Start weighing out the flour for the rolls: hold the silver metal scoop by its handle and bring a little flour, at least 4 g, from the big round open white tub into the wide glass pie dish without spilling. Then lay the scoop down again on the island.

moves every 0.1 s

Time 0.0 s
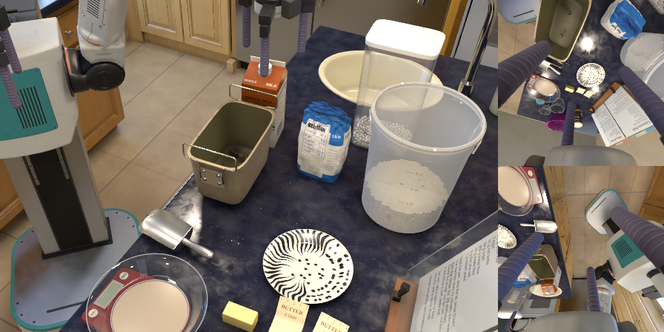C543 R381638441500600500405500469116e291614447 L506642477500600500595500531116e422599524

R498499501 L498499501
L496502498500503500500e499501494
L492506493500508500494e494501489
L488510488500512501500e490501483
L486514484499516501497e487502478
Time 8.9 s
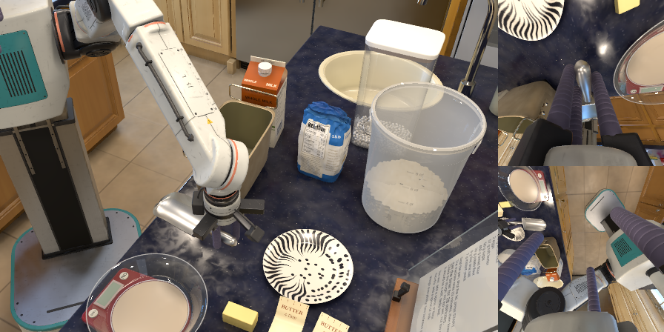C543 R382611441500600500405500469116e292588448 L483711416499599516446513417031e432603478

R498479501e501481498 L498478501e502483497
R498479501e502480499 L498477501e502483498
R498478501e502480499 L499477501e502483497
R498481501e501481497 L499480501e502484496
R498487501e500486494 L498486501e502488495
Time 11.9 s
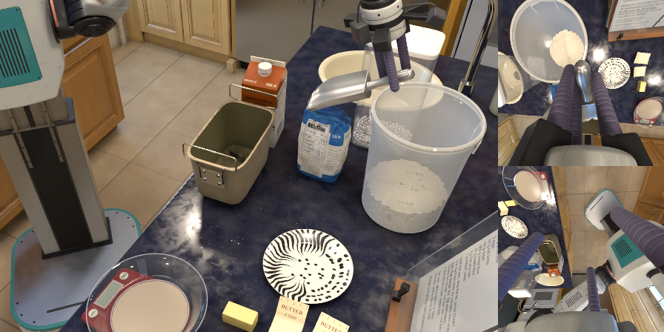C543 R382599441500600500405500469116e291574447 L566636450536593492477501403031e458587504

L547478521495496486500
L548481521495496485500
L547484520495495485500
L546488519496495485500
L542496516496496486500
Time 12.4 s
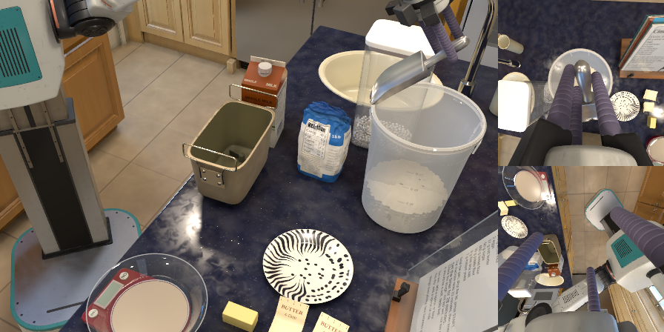C543 R381599441500600500405500469116e291574447 L593628460559580489486497401031e466595508

L536504512497498488500
L527514507498499491500
L519521503499499495500
L512521501499499497500
L507517500
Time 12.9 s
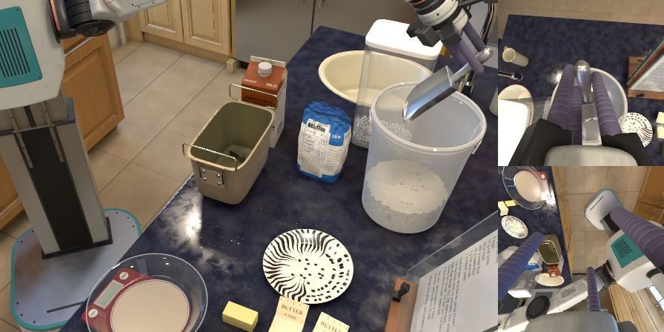C543 R382599441500600500405500469116e291574447 L607638463568572488488496401031e472604508

L501508500
hold
L495498501
hold
hold
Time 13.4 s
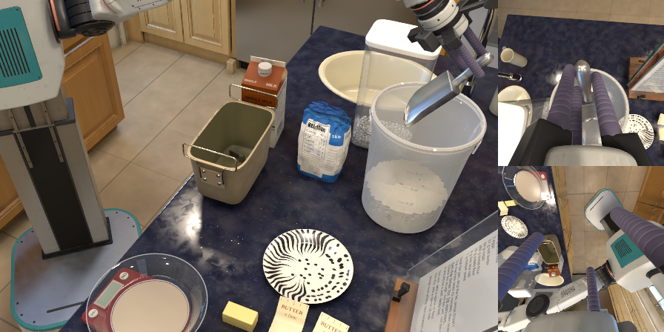C543 R381599441500600500405500469116e291574447 L608639462568572488487496401031e473606508

hold
hold
L496499502
L495499503
hold
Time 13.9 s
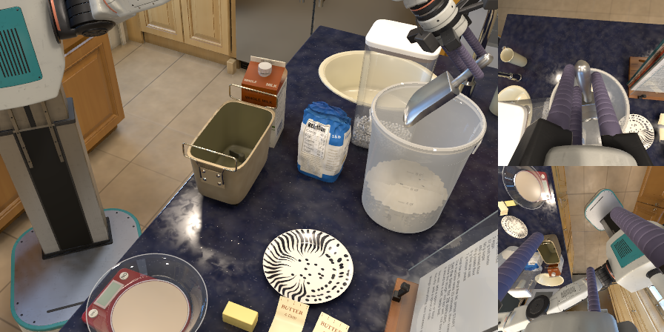C543 R382599441500600500405500469116e291574447 L607640463568572488487496401031e473605508

hold
L496498501
hold
L497503501500500499500
L498513502500500498500
L499525504500500498500
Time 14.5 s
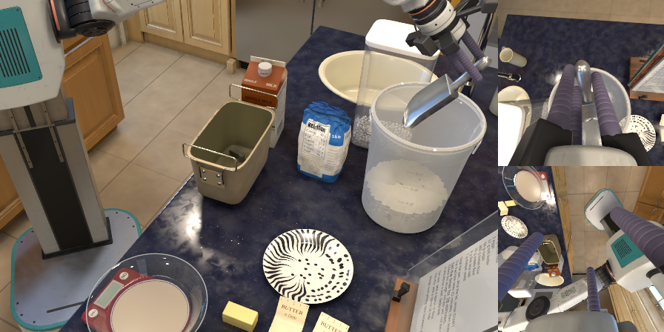C543 R382599441500600500405500469116e291574447 L607643463569571488487496401031e471603508

L501538504499500497500e498503492
L503548504499500496500
L503552505499499496500
L502549504500499497500
L501543504500500497500
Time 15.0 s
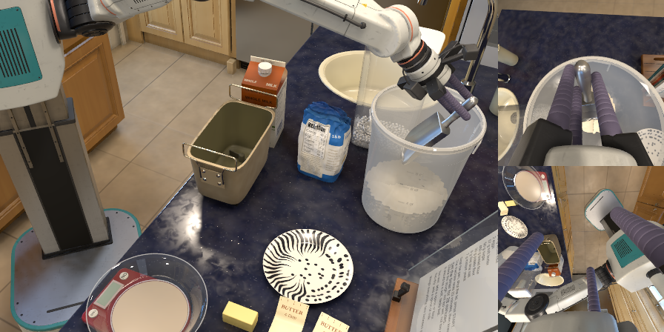C543 R382599441500600500405500469116e291574447 L610669464574567488488496401031e471605503

L499538503
L496533502
L495528502
L496523501500500502500
L496522501500500504500
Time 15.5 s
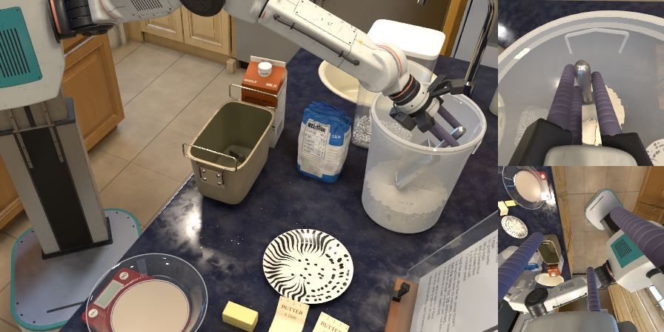C543 R381599441500600500405500469116e291574447 L610686465574566488488496401031e473612501

L497520502500500505500
L496519502501500506500
L496518502501500507500
L495518501501500507500
L494517502502501509500
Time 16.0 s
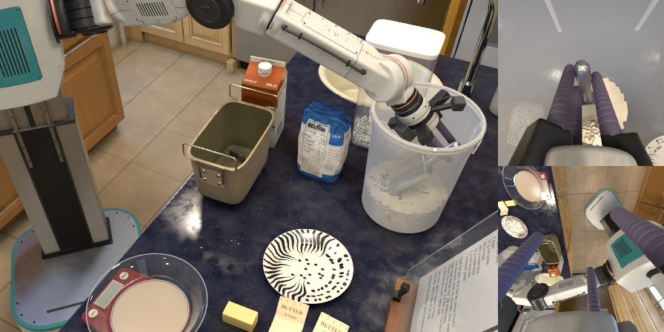C543 R381599441500600500405500469116e291574447 L609698465566574489489496401031e478621503

L494512501502501510500
L493504503501500510500
L491494503501500508500
L491483503501500505500
L490475503
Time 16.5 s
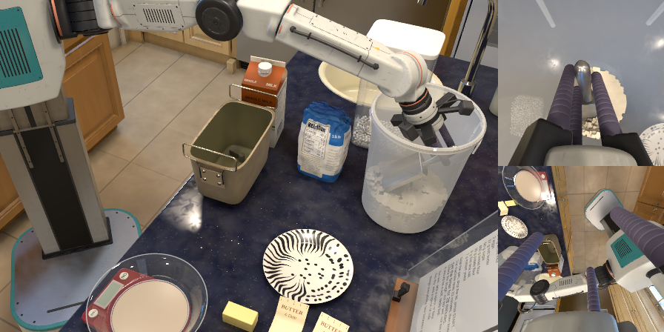C543 R382599441500600500405500469116e291574447 L608698465555583491489497401031e481628506

L491469502500500502500
L493464501
L494459502500500499500
L494454502500500498500
L494450501500500498500e493484498
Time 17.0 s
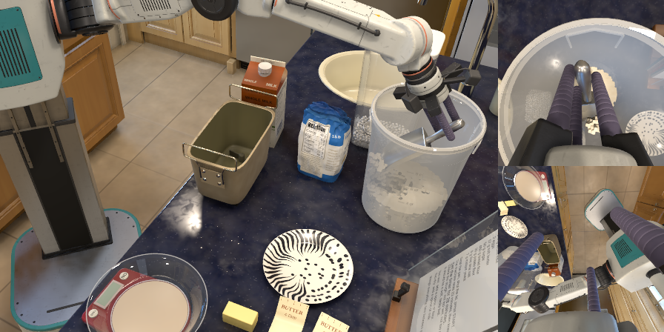C543 R382599441500600500405500469116e291574447 L606681466555583491488497401031e478617508

L494449502500500497500e494485497
L494448501500500496500
L494449502499499496500
L494448502499500496500
L494450502500500496500
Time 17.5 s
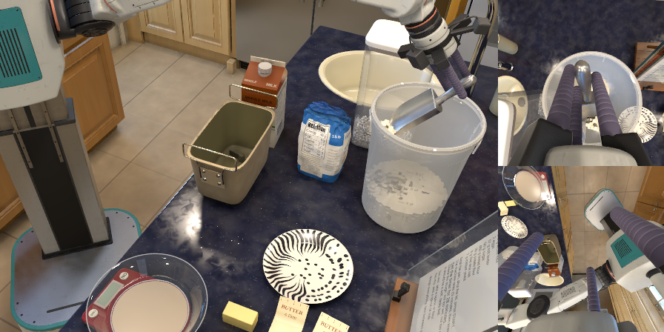C543 R381599441500600500405500469116e291574447 L604651466561579490488496401031e473604510

L494453502500500495500
L495458502499500496500
L495467501499500497500
L496478501
L497489501500500499500
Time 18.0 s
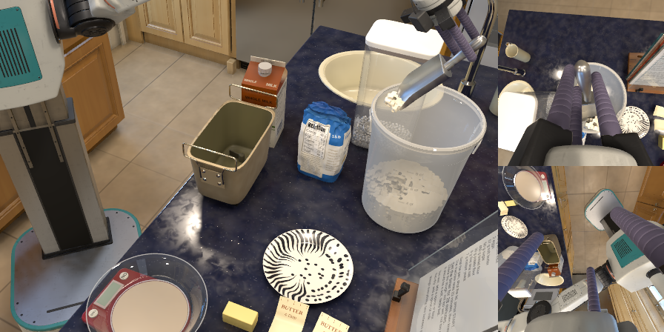C543 R381599441500600500405500469116e291574447 L603631466565575489488496401031e471599511

hold
hold
hold
hold
hold
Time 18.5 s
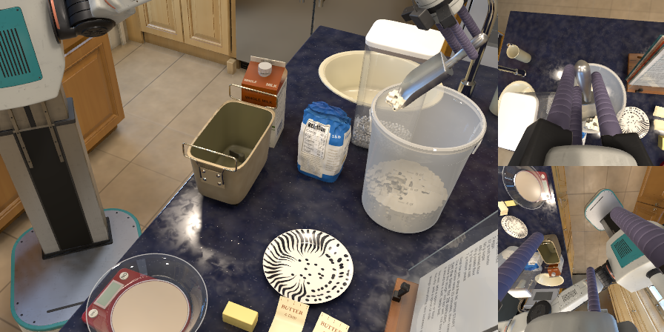C543 R382599441500600500405500469116e291574447 L603631466566575489488496401031e471599511

L496497502
hold
L496498501
hold
hold
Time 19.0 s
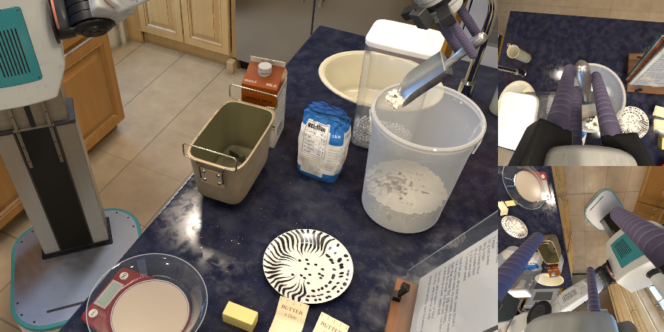C543 R382599441500600500405500469116e291574447 L603631466566575489488496401031e470599511

hold
hold
hold
hold
hold
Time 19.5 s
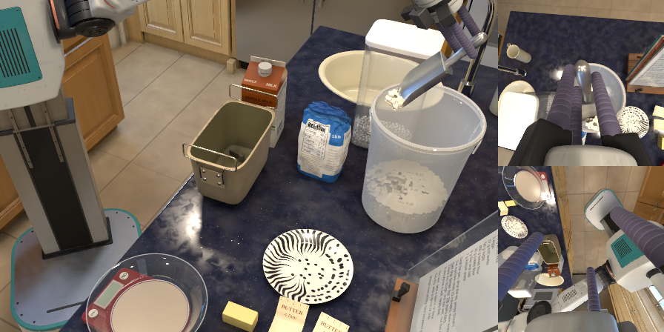C543 R382599441500600500405500469116e291574447 L603631466566575489488496401031e470599511

hold
hold
hold
hold
hold
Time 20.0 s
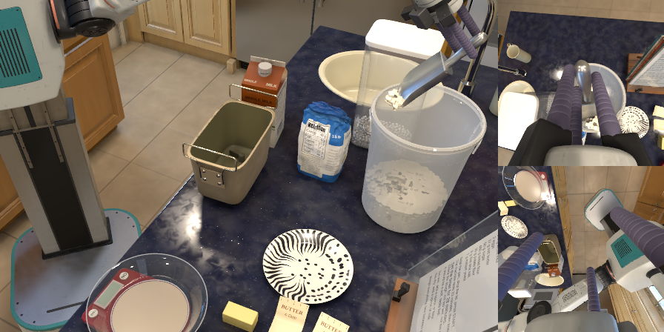C543 R382599441500600500405500469116e291574447 L603631466566575489488496401031e470599511

hold
hold
hold
hold
hold
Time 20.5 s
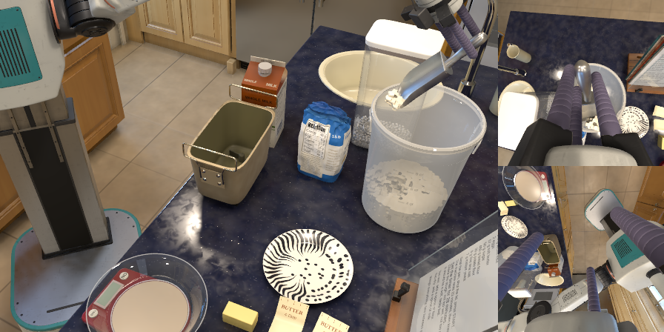C543 R382599441500600500405500469116e291574447 L603631466566575489488496401031e470599511

hold
hold
hold
hold
hold
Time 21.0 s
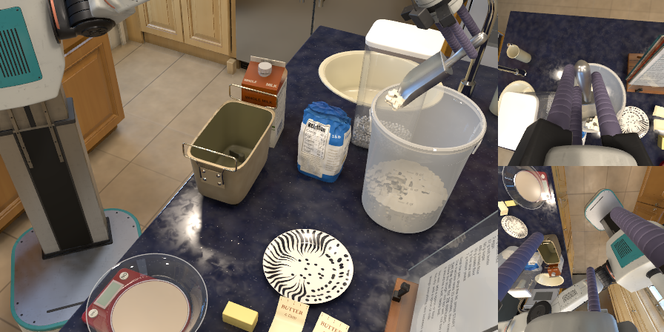C543 R382599441500600500405500469116e291574447 L603631466566575489488496401031e470599511

hold
hold
hold
hold
hold
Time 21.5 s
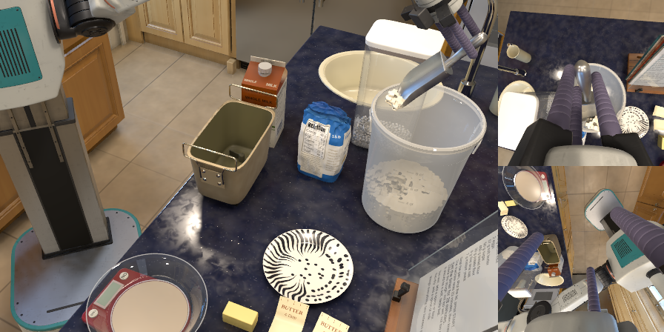C543 R382599441500600500405500469116e291574447 L603631466566575489488496401031e470599511

hold
hold
hold
hold
hold
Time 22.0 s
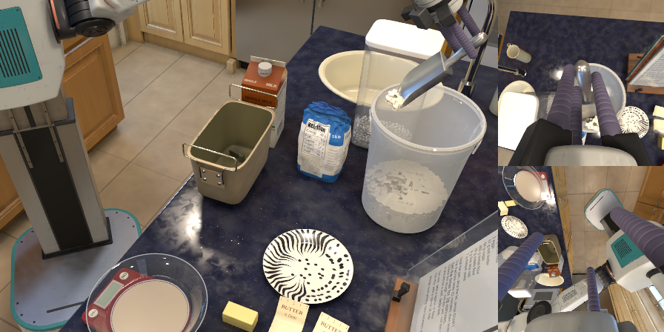C543 R382599441500600500405500469116e291574447 L603631466566575489488496401031e470599511

hold
hold
hold
hold
hold
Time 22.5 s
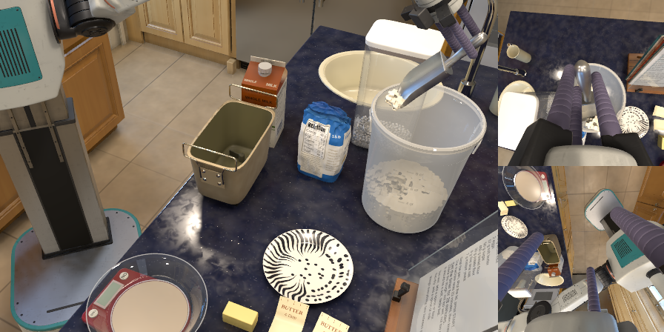C543 R382599441500600500405500469116e291574447 L603631466566575489488496401031e470599511

hold
hold
hold
hold
hold
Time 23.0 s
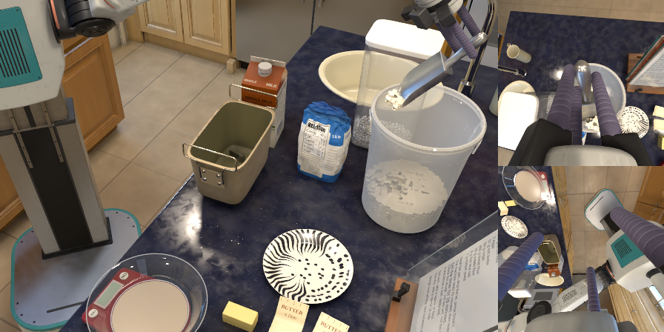C543 R382599441500600500405500469116e291574447 L603631466566575489488496401031e470599511

hold
hold
hold
hold
hold
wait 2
